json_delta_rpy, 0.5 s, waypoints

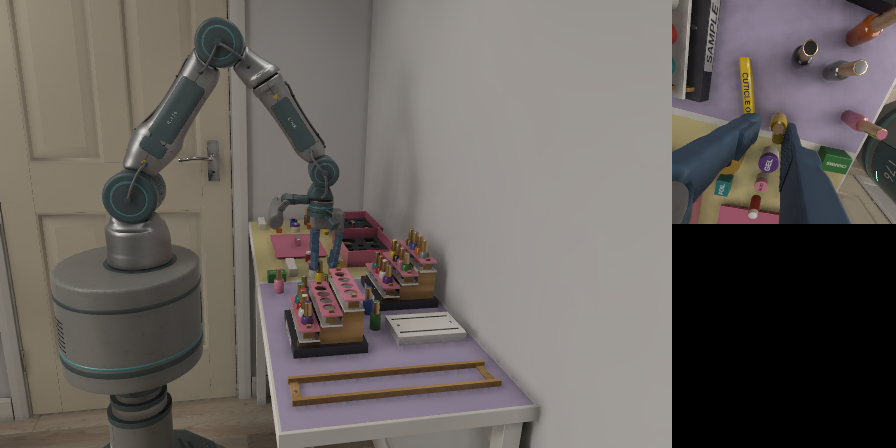R 429 -200 838, -4 1 -100, -93 38 4, 29. Base. Camera -228 -1253 1305, 54 80 -28, 83 -55 3

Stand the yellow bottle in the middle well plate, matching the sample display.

{"arm": {"position": {"x": -0.2, "y": -0.9, "z": 1.7}, "rotation": {"roll": -0.1, "pitch": 0.3, "yaw": 0.3}, "grip": 0.01}, "base": {"forward": 0.3, "left": 0.8, "turn_left": 0.0}}
